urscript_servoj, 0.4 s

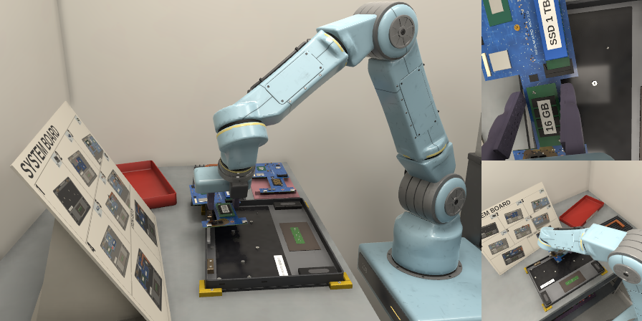R joints -24 23 -6 102 -50 77 -83, 519 73 920, 5 -47 -88, -100 -9 0, 39. Torso joints 373. Camera 575 886 1257, -8 -95 -29, -100 9 -2
servoj([-0.4238, 0.3994, -0.0965, 1.7847, -0.8711, 1.3393, -1.4546])
rq_move(117)
set_torso([0.373])

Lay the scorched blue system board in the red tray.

servoj([-0.2434, 0.4031, -0.1272, 1.7698, -0.8565, 1.1916, -1.6500])
rq_move(151)
